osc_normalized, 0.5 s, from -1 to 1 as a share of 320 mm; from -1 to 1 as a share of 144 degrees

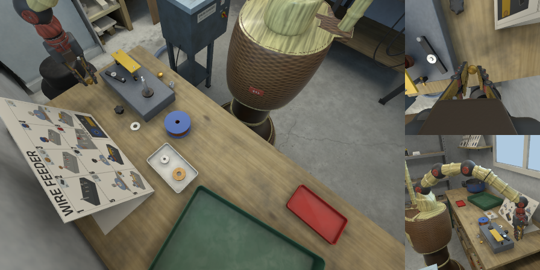R 454 -631 836, -1 1 -100, 89 -45 -1, 23. Camera 748 3 1438, -40 -17 -90, -43 90 2

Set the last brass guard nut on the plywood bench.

[0.020, -0.005, -0.127, -0.002, 0.000, 0.044, 0.79]
